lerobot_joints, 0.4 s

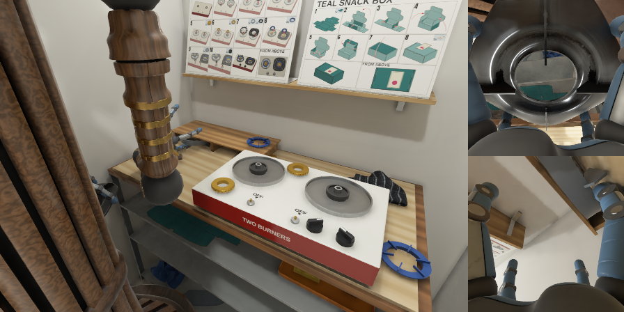R joints -57 0 21 82 -104 -53 15, 712 -60 932, 96 -27 10, 27 96 -1, 195, tips 0 -110 179, 109 0 179, 0 110 178, -110 0 179. L joints -5 -49 -6 138 0 -81 -71, 220 166 805, 14 -10 -98, -17 98 -13, 195, tips 0 126 167, 127 0 167, 0 -127 167, -127 0 167. Torso joints 475. Base. Camera -374 -473 1362, 88 11 -47, 12 -99 -1
{"right_j1.pos": -56.6, "right_j2.pos": -0.2, "right_j3.pos": 21.3, "right_j4.pos": 81.8, "right_j5.pos": -104.0, "right_j6.pos": -52.7, "right_j7.pos": 15.0, "right_grip.pos": 100, "right_thumb_x.pos": 0.0, "right_thumb_y.pos": -109.7, "right_thumb_z.pos": 179.0, "right_index_x.pos": 109.1, "right_index_y.pos": -0.3, "right_index_z.pos": 179.0, "right_middle_x.pos": -0.1, "right_middle_y.pos": 110.1, "right_middle_z.pos": 178.3, "right_ring_x.pos": -109.8, "right_ring_y.pos": 0.1, "right_ring_z.pos": 179.1, "left_j1.pos": -4.9, "left_j2.pos": -48.7, "left_j3.pos": -6.3, "left_j4.pos": 138.3, "left_j5.pos": -0.2, "left_j6.pos": -80.8, "left_j7.pos": -71.0, "left_grip.pos": 100, "left_thumb_x.pos": 0.0, "left_thumb_y.pos": 126.4, "left_thumb_z.pos": 167.2, "left_index_x.pos": 126.6, "left_index_y.pos": 0.2, "left_index_z.pos": 167.4, "left_middle_x.pos": 0.1, "left_middle_y.pos": -126.9, "left_middle_z.pos": 167.5, "left_ring_x.pos": -126.8, "left_ring_y.pos": 0.2, "left_ring_z.pos": 167.4, "t1.pos": 475.3, "forward.pos": 0.0, "left.pos": 0.0, "turn_left.pos": 0.0}

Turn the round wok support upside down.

{"right_j1.pos": -56.9, "right_j2.pos": -0.9, "right_j3.pos": 20.9, "right_j4.pos": 82.6, "right_j5.pos": -103.5, "right_j6.pos": -52.7, "right_j7.pos": 14.6, "right_grip.pos": 100, "right_thumb_x.pos": 0.0, "right_thumb_y.pos": -109.6, "right_thumb_z.pos": 179.8, "right_index_x.pos": 106.0, "right_index_y.pos": -0.8, "right_index_z.pos": 180.0, "right_middle_x.pos": -0.2, "right_middle_y.pos": 110.0, "right_middle_z.pos": 178.4, "right_ring_x.pos": -109.3, "right_ring_y.pos": 0.1, "right_ring_z.pos": 178.3, "left_j1.pos": -4.9, "left_j2.pos": -48.8, "left_j3.pos": -6.3, "left_j4.pos": 138.4, "left_j5.pos": -0.2, "left_j6.pos": -80.8, "left_j7.pos": -71.0, "left_grip.pos": 100, "left_thumb_x.pos": -6.0, "left_thumb_y.pos": 85.4, "left_thumb_z.pos": 178.2, "left_index_x.pos": 60.1, "left_index_y.pos": -0.6, "left_index_z.pos": 180.4, "left_middle_x.pos": 1.1, "left_middle_y.pos": -62.8, "left_middle_z.pos": 180.5, "left_ring_x.pos": -63.8, "left_ring_y.pos": -0.6, "left_ring_z.pos": 179.4, "t1.pos": 475.5, "forward.pos": -0.1, "left.pos": -0.1, "turn_left.pos": 0.0}
